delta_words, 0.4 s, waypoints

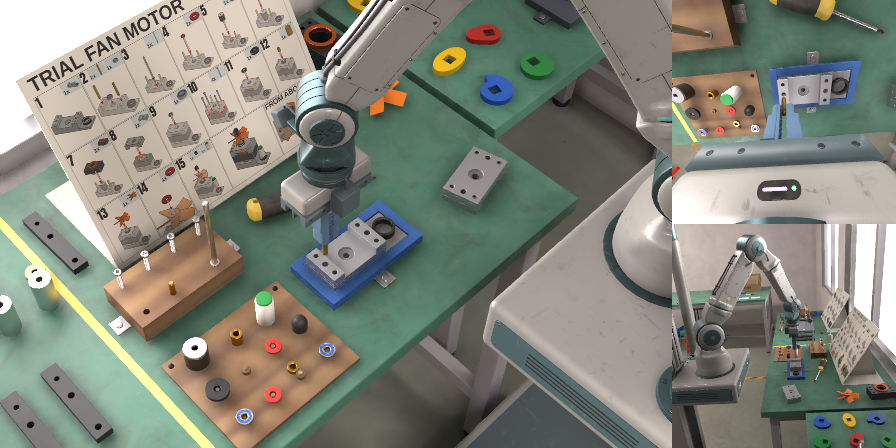R -9 1003 780, -1 100 -1, 73 1 68, 6. Base. Camera 1117, 0 78 62, 100 0 0

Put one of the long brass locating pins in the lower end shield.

R down 7 tipaway 0 close 6 B500500500
